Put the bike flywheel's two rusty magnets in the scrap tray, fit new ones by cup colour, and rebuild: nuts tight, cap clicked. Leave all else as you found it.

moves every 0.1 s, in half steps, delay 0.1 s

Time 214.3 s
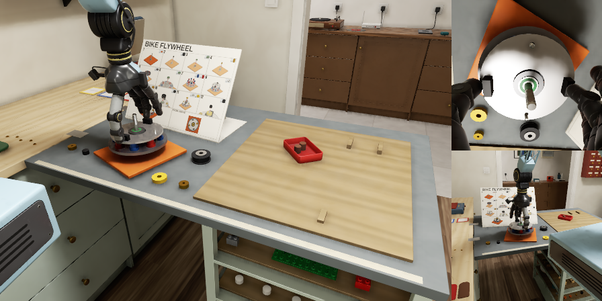C529 R430594466502600508532492595121t500424677i530594676m500569678r470595676e413432392

R500502500t500494500i500529481m500499500r500529481
R502494499t500505499i500522485m500501500
R500482500t500510499m500501500
R500474500m500505500
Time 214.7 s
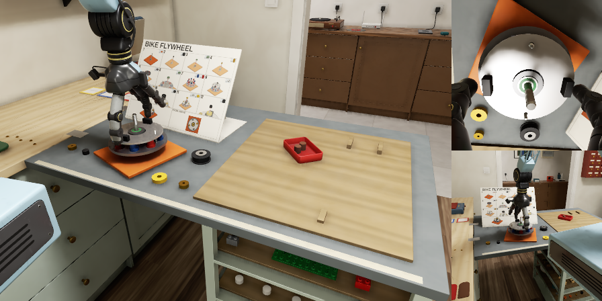C529 R430593466502600507532493595134t500420677i530623659m500577678r470622659e413432392

R502472499t500505499
R506476498500502500500t500505499
R510482497500504500500t500506499
R520494493497506500500t500507500
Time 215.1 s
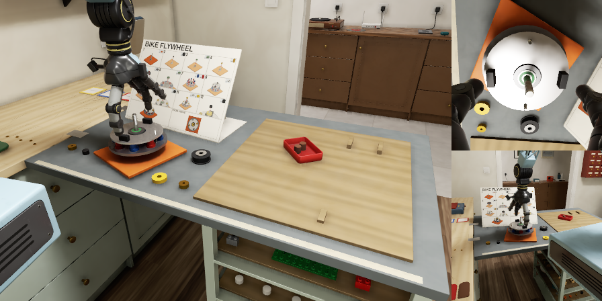C529 R430588466502600507533493594131t500428676i530625657m500582678r470625657e412429389

R529504488497506500500
R535510486498508501500t500505500
R540512485500510500500
R540514485500510500500t500503500
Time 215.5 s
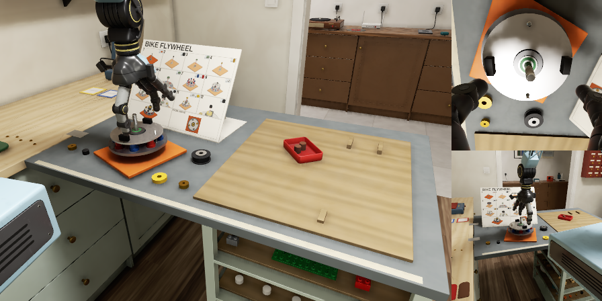C529 R437588463502600506538494592125t500434676i530625657m500582678r470625657e415429388

R540514485498510501500t500503500
R541514484498510501500t500503500
R538516484498510501500t500503500
R537516482498510501500t500503500
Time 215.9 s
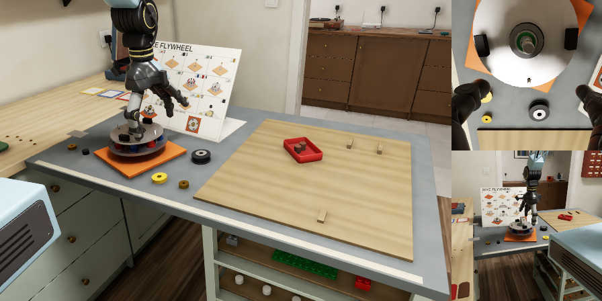C529 R446592460502600505545495589122t500437676i530625657m500582678r470625657e419431389

R537516482499510498500
R537516479499510498500t500502500
R535516476498510501500t500502500
R534516475498510501500t500502500
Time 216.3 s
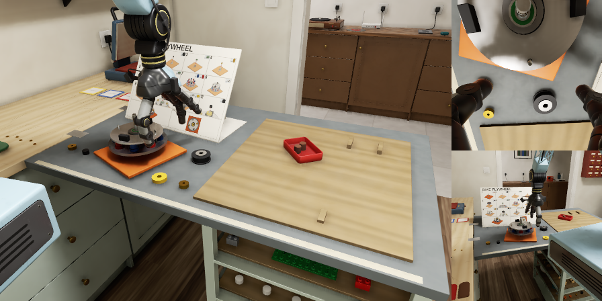C529 R453595456502600504551496586120t500439676i530625657m500582678r470625657e423432391

R532516473498510501500t500502500
R527516470498512501500
R526516465500512500500
R522516464500510500500t500501500
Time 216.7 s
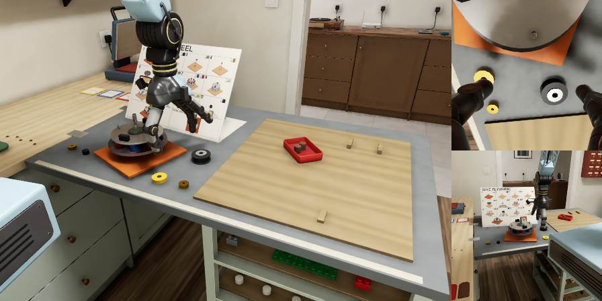C529 R460599449501600502559497581118t500440676i530625657m500582678r470625657e428433391

R515514462498510501500t500502500
R514516460497510500500t500496500
R511516460497510500500t500495501i500499501m500492502r500499501
R509514458498510501500t500491500i500499500m500499500r500500499
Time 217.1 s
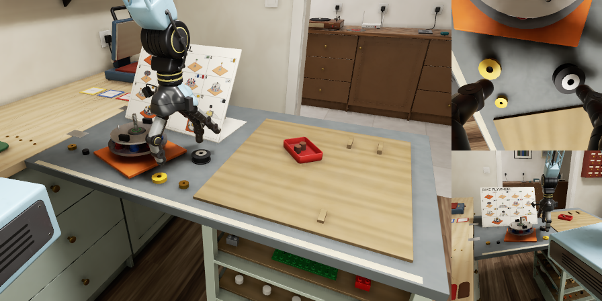C529 R464602441501600501565498576119t500440676i530625657m500582678r470625657e431433390

R509514458498510501500t500497500m500496500r500500499
R511514460498510501500t500502500i500501499m500496499r500501499
R509514461500508500500t500507500m500491500
R509514464500508500500t500506500m500490500
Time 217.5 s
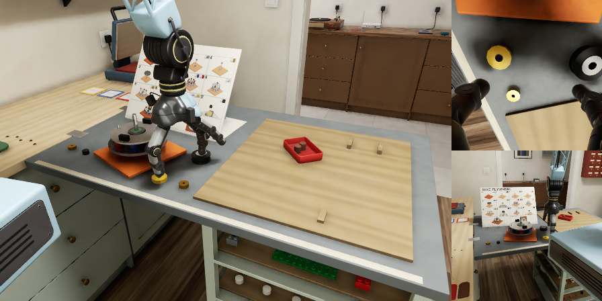C529 R466606432500600501570499571116t500436676i530625657m500575678r470625656e434433389

R509512467498508501500m500489500
R507510474498506501500t500493500m500489500
R506508476498506501500t500489500m500489500
R505506481m500489500
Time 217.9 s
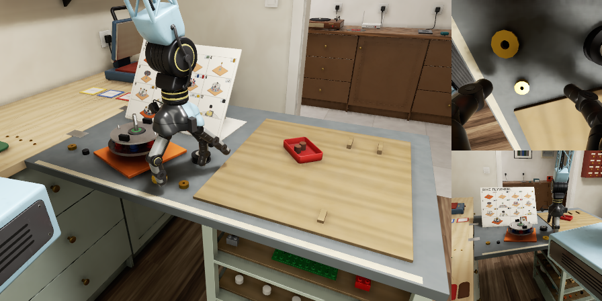C529 R467608425500600500574500568102t500438676i530625656m500562678r470625656e437433387

R504506486500504500500m500489500
Rm500489500
R500500497m500489500
Rm500488500
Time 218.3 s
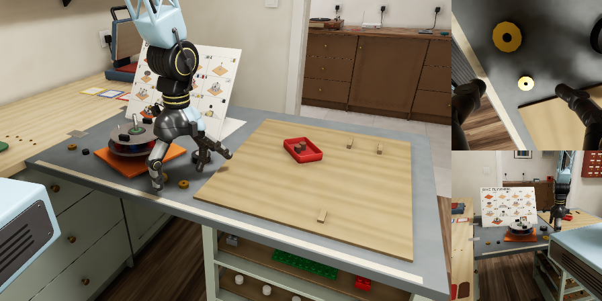C529 R468609423499600500575500566096t500430676i530625656m500550678r470625657e439434387

Rm500488500
Rm500488500
Rm500489500
R500500500500498500500t500516500i500497503m500490498r500497503
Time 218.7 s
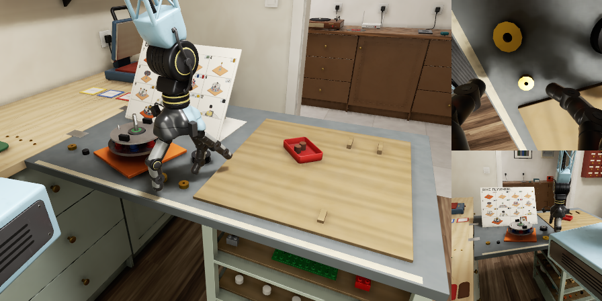C529 R468609423499600500575500566083t500429676i530625656m500536679r470625657e439434387

Rt500508500i500499500m500499500r500499500
Rt500509500m500498500
Rt500507500
Rt500509500r500503497
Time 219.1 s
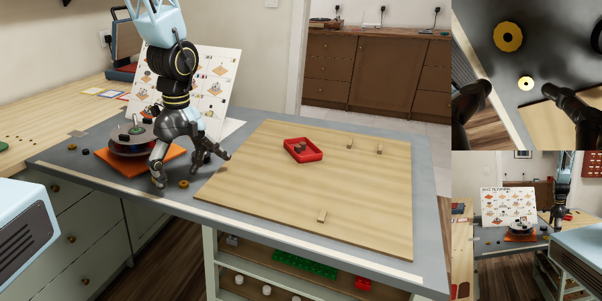C529 R468609423499600500575500566069t500439676i530621661m500531678r470621661e439434387

R500500500500498500500t500512500
Rt500511500
Rt500511500
Rt500511500
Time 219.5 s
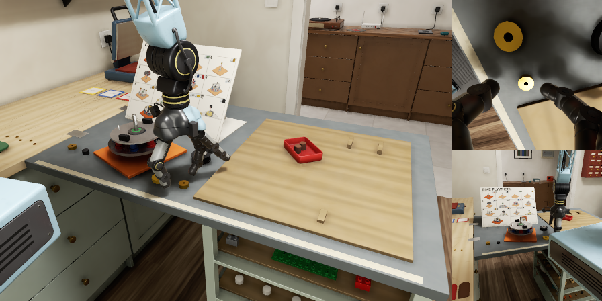C529 R468609423499600500574500567056t500450676i530619662m500529678r470620661e439434387

Rt500512500
R500500500500498500500t500512500
Rt500504499i500505496m500494499r500504496
Rt500509497i500502498m500484495r500501499
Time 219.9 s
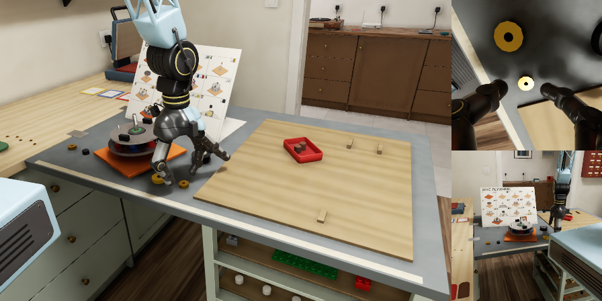C529 R468609423499600500574500568043t500463676i530619662m500529678r470620661e439434387

Rt500503500i500505495m500501500r500505496
Rt500502500m500503501
Rt500502501i500503497m500510503r500505496
Rr500504496
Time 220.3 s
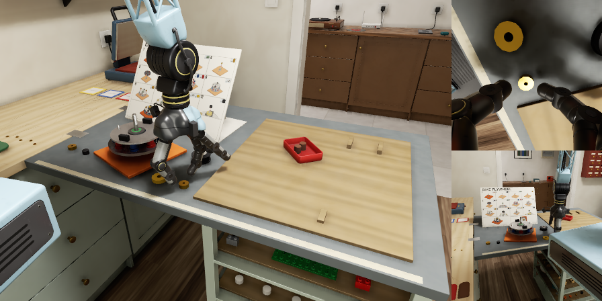C529 R468609423499600500574500568036t500466676i530619662m500526678r470622660e439434387

Rr500502498
Ri500503497m500501500
hold
R500502500
R500506500500502500500
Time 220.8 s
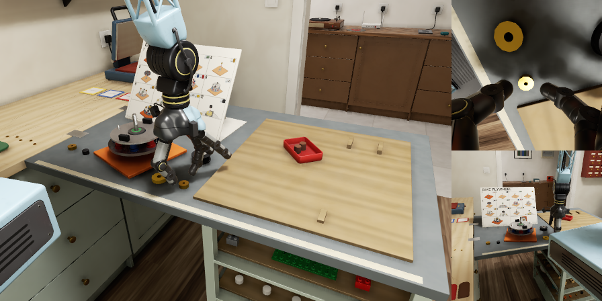C529 R468609423499600500574500568038t500468676i530616664m500529678r470624657e439434387

R500508500500504500500i500506495
R500508500500504500500
R499508498
R499510498i500505496
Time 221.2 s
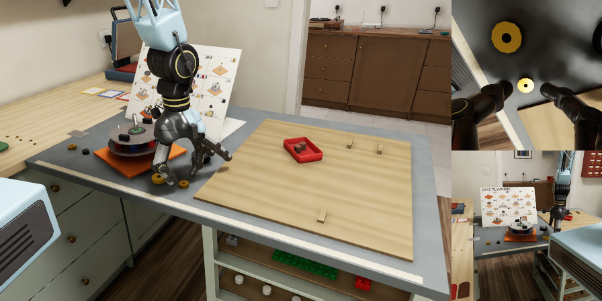C529 R468611423500600500575500566038t500469676i530618663m500529678r470624657e439435388

R500510500i500505496
R500510500i500505496
R500510500i500504496
R500510500
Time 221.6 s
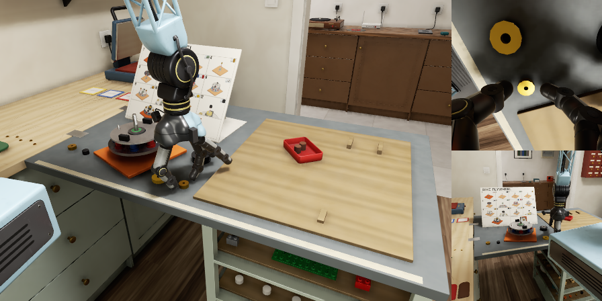C529 R468613423499600500575501566038t500469676i530622659m500529678r470624657e441436389

R500510500
R500510500
R500500500
hold
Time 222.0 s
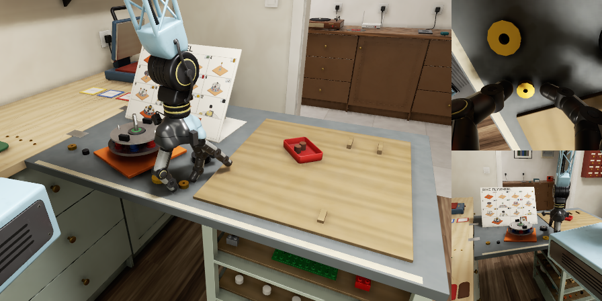C529 R468614423500600500575500566038t500469676i530624657m500529678r470624657e441437390

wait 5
R500502500t500504500m500496500
Rt500507500m500493500
Rt500510500m500489500
R499504498t500502499m500497499
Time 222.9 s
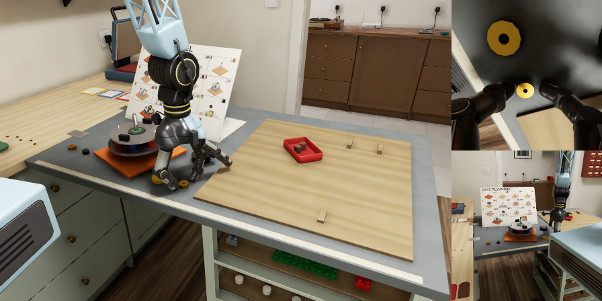C529 R468614423500600500575500566030t500472676i530624657m500526678r470624657e441437390

R499502498500498500500t500505499i500496503m500492498r500496503
Rt500508498i500493506m500488496r500493506
R500502500t500509498i500492506m500487496r500493506
Ri500492506r500492506
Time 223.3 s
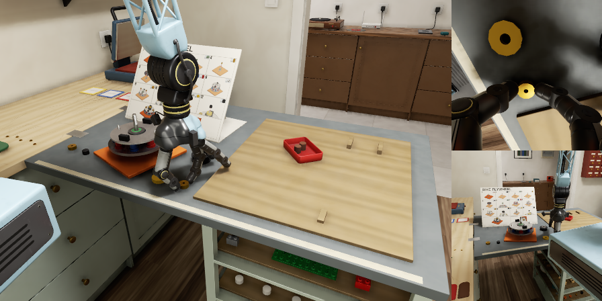C529 R468615423500600500574500567021t500476675i530620661m500520677r470620661e441437390

Ri500492506r500492506
R500502500500500500500i500492505r500492506
Ri500492505r500492505
R503496500i500492505r500492505
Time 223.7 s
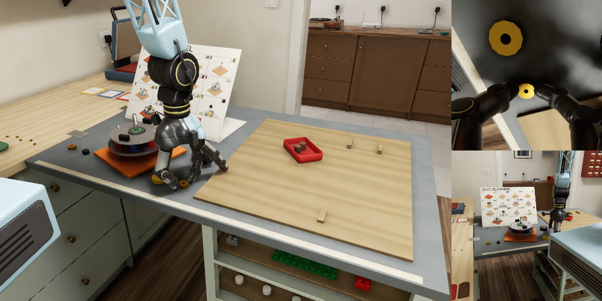C529 R468615423499600500574501567020t500477675i530610667m500520677r470611668e441437390

R501486502i500492505r500492505
R498462504t500507498i500492504m500491498r500492505
R492440512500496500500t500504499i500492504m500495499
R476434543500484500500i500496502m500496499r500498501
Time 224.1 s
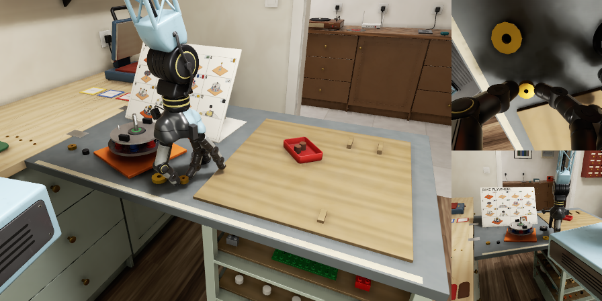C529 R468609424499600500574500567020t500477675i530601673m500521678r470602674e440435388

R461440575500474500500t500503499i500501500m500495498r500502498
R449448595499468498500t500504499m500493498r500502498
R446456600499466498500t500503499i500501500m500494498r500500499
R444460601500466500500i500501499m500495499r500501500
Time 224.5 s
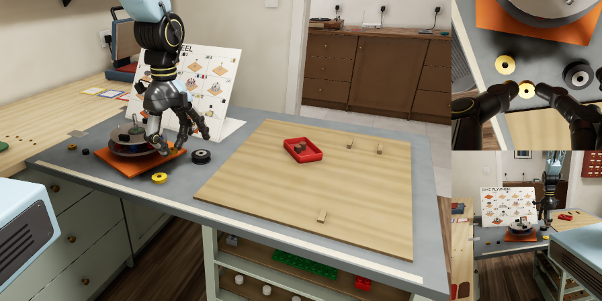C529 R459597440500600500560500580021t500477676i530600673m500521678r470601673e429429385

R449464598501468502500t500504498m500494498
R458470577500474500500t500505498i500499500m500493497r500499501
R470478554500480500500t500506498i500497502m500491497r500497501
R484488531t500505499i500496503m500493498r500497501
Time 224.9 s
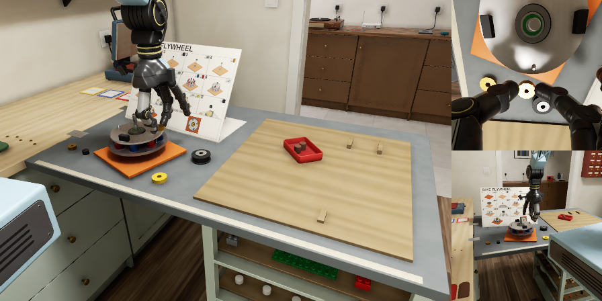C529 R448589458500600499541501591021t500477675i530600673m500521677r470602673e423431389

R493494514501496502500t500504499i500498501m500494498r500498501
Rt500503499i500502499m500496499r500501499
R500500500i500505497r500503498
Ri500506497r500504498
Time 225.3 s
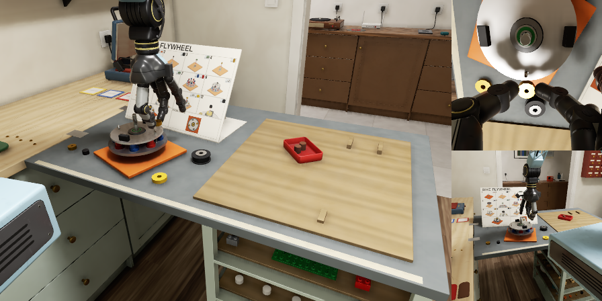C529 R447588461500600500537500593021t500477676i530599674m500521678r470599674e422431390

Rr500504498
hold
R497502500
R494504502
R491506502
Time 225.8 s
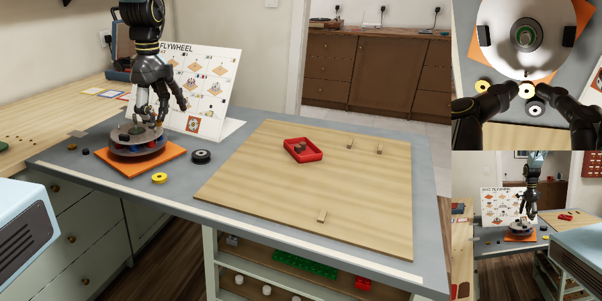C529 R447589461500600500538500593021t500477675i530603672m500521678r470604672e422432390

R493506501
R493506501
R494506502
R494506502i500502499r500501499
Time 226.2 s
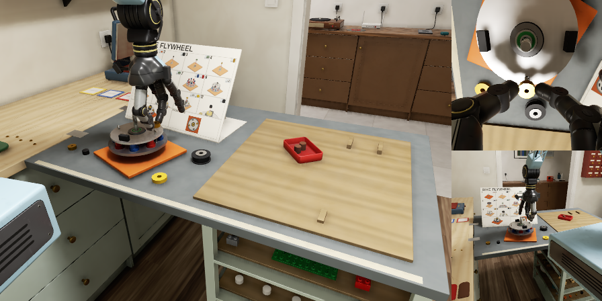C529 R445590462500600500538500593021t500477675i530603672m500521678r470604672e422432391

R494506502
R496506501
R498508501
R500508500
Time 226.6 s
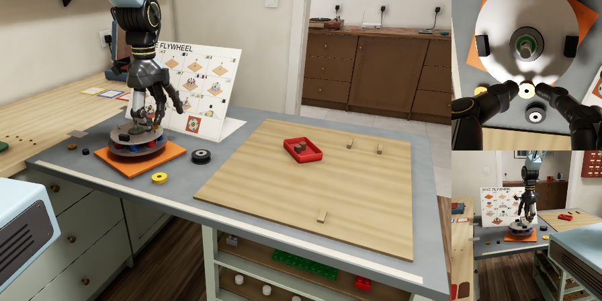C529 R444591462500600500538500593021t500477675i530605671m500521678r470604671e421433392

R502508499
R502508499
R500498500t500504499i500499501m500493498r500499501
R500496500i500496502m500492498r500496503
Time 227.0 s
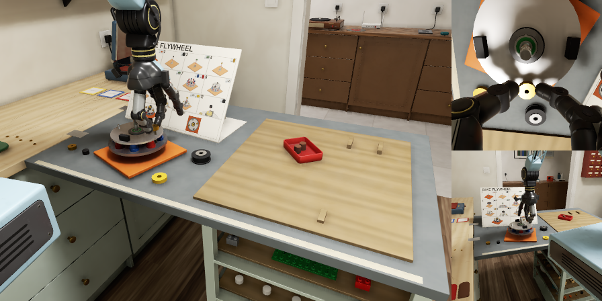C529 R444593462500600500538500593021t500478675i530605671m500522678r470605671e421434393

Ri500494503r500494503
Rt500505499r500493504
Ri500495503m500492497
hold
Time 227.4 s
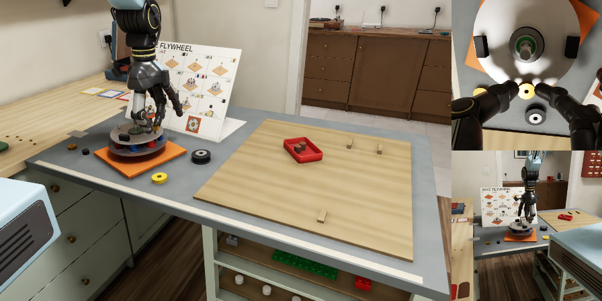C529 R444592462500600500538500593021t500477675i530600674m500521678r470599674e421434392

Rt500503499m500495498
Ri500502499r500503498
R500502500i500505497r500505497
R500504500i500506497r500506497
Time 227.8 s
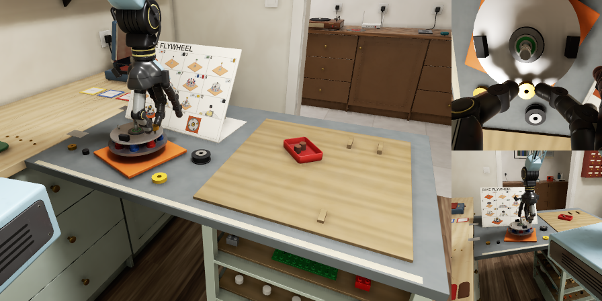C529 R444592462500600500538500593021t500477676i530597676m500521678r470597675e421434392

R500508500
R502508499i500503498r500503498
R502508499
R500508500
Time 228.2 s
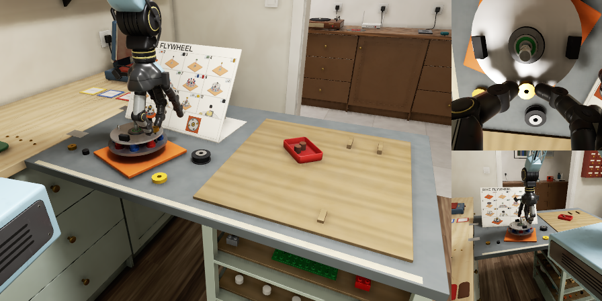C529 R444594462500600500538500593021t500477676i530603672m500521678r470603672e422434393

R498510501
Rt500505499m500495499r500501500
Rt500506498i500499501m500494499r500499501
Ri500496502m500493498r500496503
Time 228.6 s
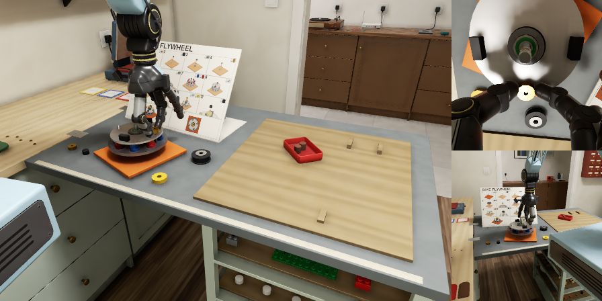C529 R444595462500600500538500593020t500477676i530604672m500520677r470604671e422435394

Rt500507498i500494503m500491498r500493504
Rt500506498i500496502m500492498r500495502
Rt500502499i500501500m500497499r500501499
Rt500499500i500504498m500501500r500505497
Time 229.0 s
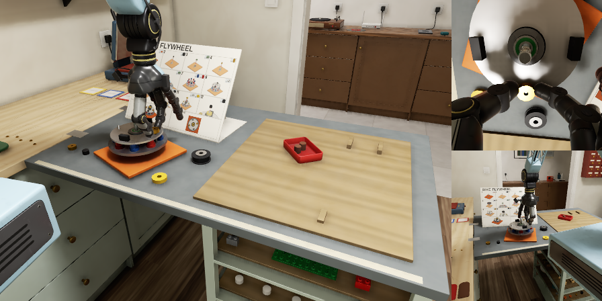C529 R444595462500600500538500593019t500477676i530599674m500520677r470599674e422435394

hold
Rt500499500m500501500
R502502499t500499500m500501500
Rt500497500m500503500
Rt500493500i500506496m500507500r500506497
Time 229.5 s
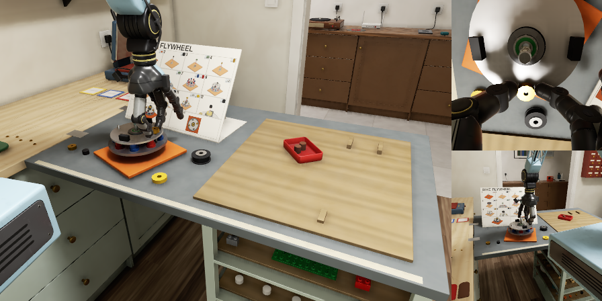C529 R444595462500600500538500593023t500476675i530603672m500522678r470604672e422435394

Rt500492500i500513491r500512492
R500500500t500495501i500514491m500502501r500514491
R500490500t500493501i500511492m500504501r500512491
R500476500t500494501i500508494m500504501r500509493
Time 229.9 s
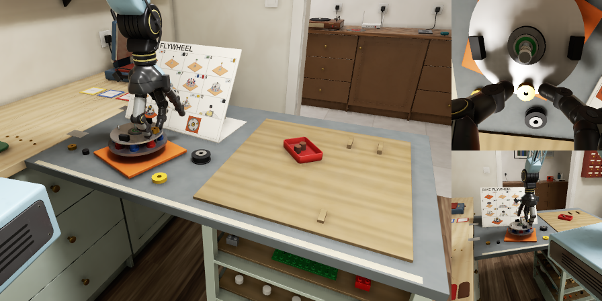C529 R444595462500600500538500593034t500470676i530616664m500527678r470616664e422435394

R497448500t500498500i500507495m500503500r500506495
R488424502t500501500m500501500r500505496
R454426510i500503497
R410448520i500501499
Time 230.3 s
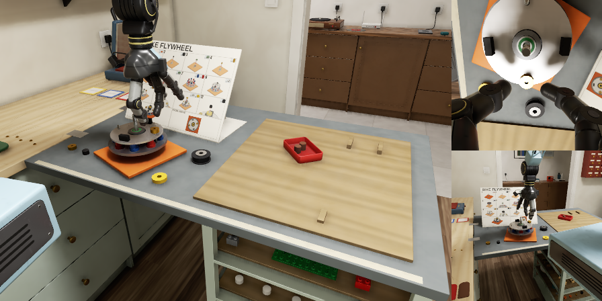C529 R442583463500600500538500593040t500467676i530624658m500530678r470624658e420430388

R380482528
R373510528
R378540526
R386560525500498500500
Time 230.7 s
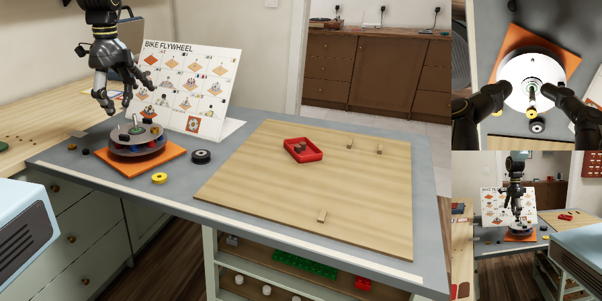C529 R417581468500600500538500593039t500468676i530624657m500530678r470625657e408428387

R390572524
R393574524
R393574524
R394572523
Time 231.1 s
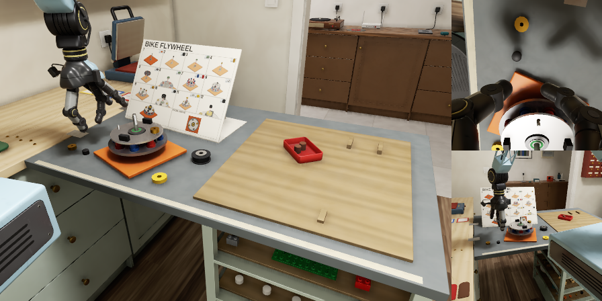C529 R393596474500600499537501593039t500468676i530624657m500530678r470625657e396437398

R410562520
R432548515
R461528506
R484508503
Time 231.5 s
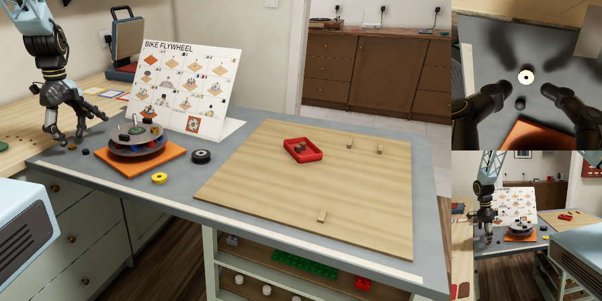C529 R375609478500600499537501593039t500468676i530624657m500530678r470625657e384448406

hold
hold
R502502499
R503502500
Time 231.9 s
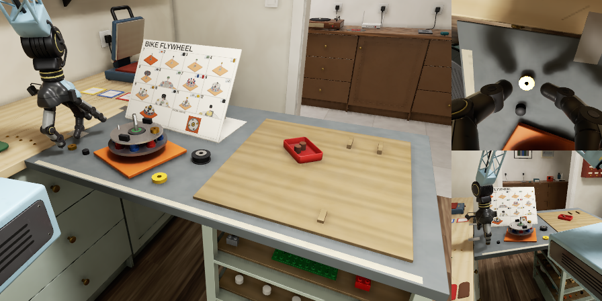C529 R374609478500600500537500593039t500468676i530624657m500530678r470625657e383449406

R501504502
R500506503
R501506502
R501506502
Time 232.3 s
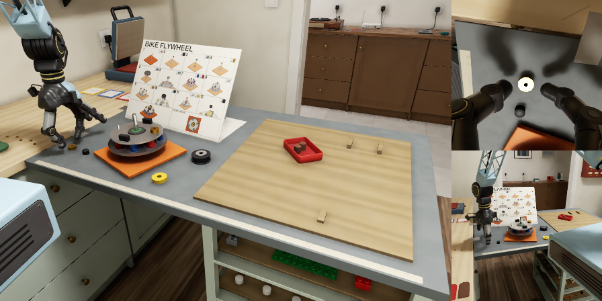C529 R374610478500600500537500593039t500468676i530624657m500530678r470625657e383449407

R500508500
R500510500
R500508500
R502508499
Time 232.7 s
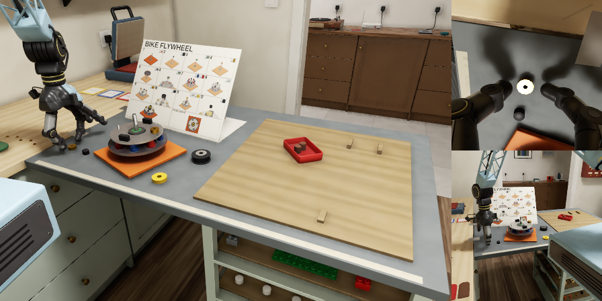C529 R375612478500600500537500593039t500468676i530624657m500530678r470625657e383451408

R502510499
R500510500
R500510500
R499510498
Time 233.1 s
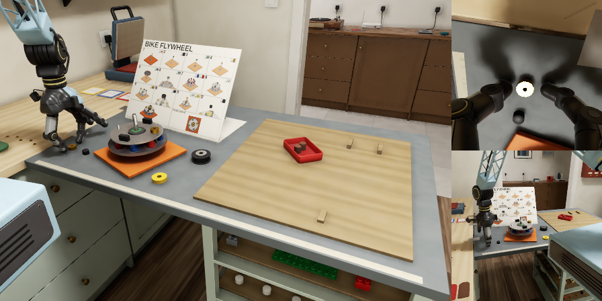C529 R375614478500600500537500593039t500468676i530624657m500530678r470625657e383452409

R500510500
R500500500
Rt500501500
hold
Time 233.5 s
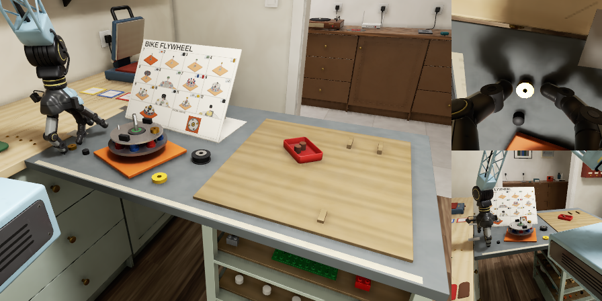C529 R375614478500600500537500593039t500468676i530624657m500530678r470625657e383452409

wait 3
Rt500503500m500497500
R500502500t500506500m500494500
Rt500509500m500491500
Rt500504500m500497500
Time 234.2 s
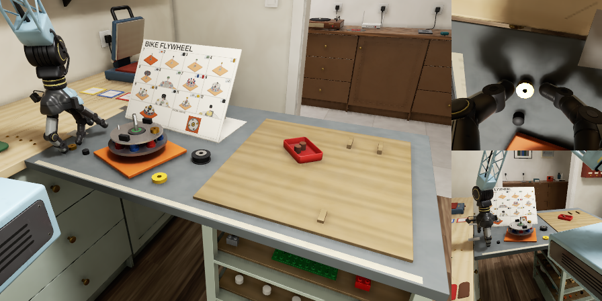C529 R374614478500600500537500593032t500471676i530624657m500527678r470625657e383452409

R502504499500498500500t500505498i500498502m500494498r500498501
Rt500508497i500493506m500489496r500494505
Rt500510497m500487496r500493506
Ri500492506r500492506
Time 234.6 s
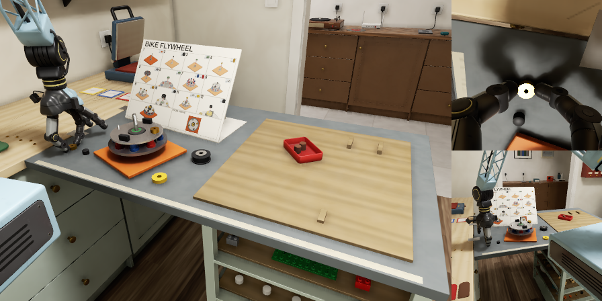C529 R374615478500600500536500593020t500476675i530621660m500520677r470621660e383452409

Ri500492506r500492506
Ri500492506r500492506
R501500502i500492505r500492505
R501496502i500492505m500490497r500492505
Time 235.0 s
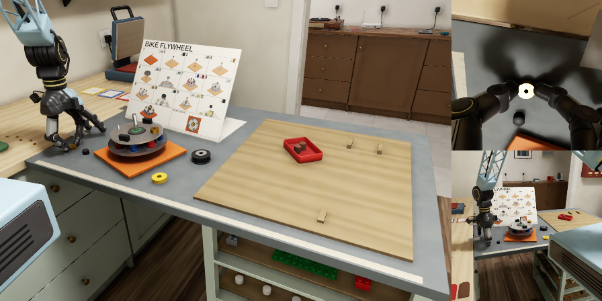C529 R375615478500600500536501593019t500477675i530612667m500520677r470612667e383452409

R503486500i500492505r500492505
R509462498i500492505m500489496r500492505
R522438495i500492504r500492505
R549418493
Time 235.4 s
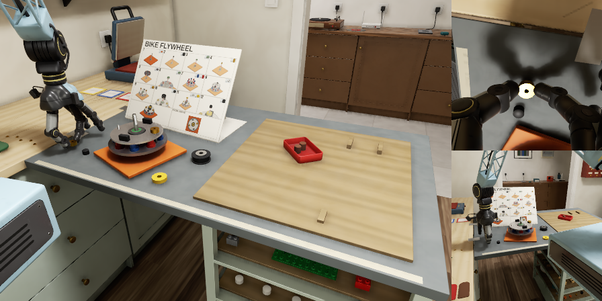C529 R376609478500600500536500593019t500477675i530602673m500520677r470602673e384450408

R575412490
R595422486498502501500i500496502r500499500
R609442484
R616466483
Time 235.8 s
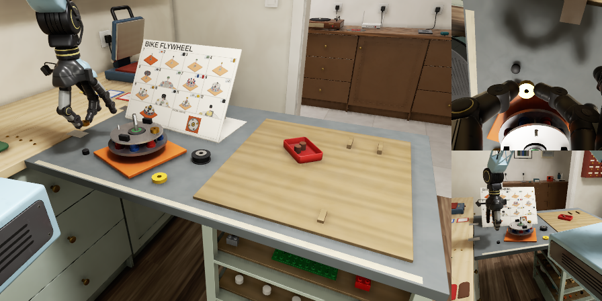C529 R393592475499600500537500593019t500477675i530597676m500520677r470598675e393438398

R616484483499502498500r500498501
R595494486
R566496489
R537498495
